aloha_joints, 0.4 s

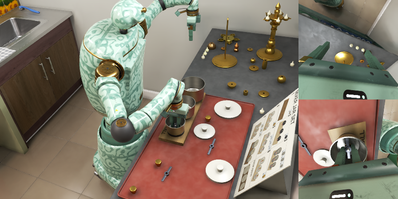R joints 89 64 -77 130 125 -116 21, 404 -262 68, -1 -1 -100, -99 13 1, 19. L joints 108 83 -73 123 155 -138 95, 385 384 187, 0 0 -100, 0 100 0, 110. Torso joints 231. Base. Camera 628 -1250 1061, -25 73 -63, 96 25 -9
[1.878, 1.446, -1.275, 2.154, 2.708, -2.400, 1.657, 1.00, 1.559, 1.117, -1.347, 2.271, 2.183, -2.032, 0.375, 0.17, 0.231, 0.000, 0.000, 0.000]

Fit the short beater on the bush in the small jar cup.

[1.878, 1.446, -1.275, 2.154, 2.708, -2.400, 1.657, 1.00, 1.547, 1.120, -1.348, 2.275, 2.167, -2.024, 0.371, 0.27, 0.231, 0.000, 0.000, 0.000]
